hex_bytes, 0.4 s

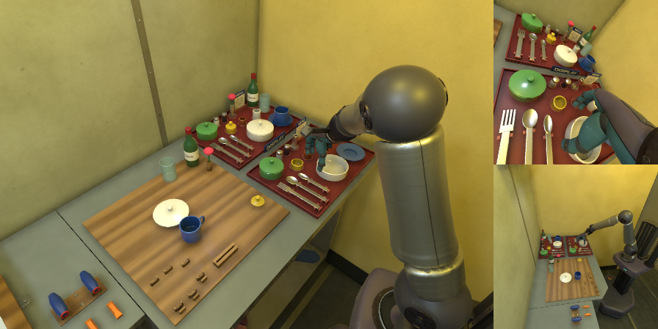R 217 632 735, -1 100 -3, -21 3 98, 69, tips 15 5 125, 23 88 125, 6 90 125, -10 40 65, -21 39 59. Base. Camera 707, 0 67 74, 100 -1 0

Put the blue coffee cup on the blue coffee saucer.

C6B6247DE7E67F489B3AF80080080080080F80080081A800800800814800800800800800800
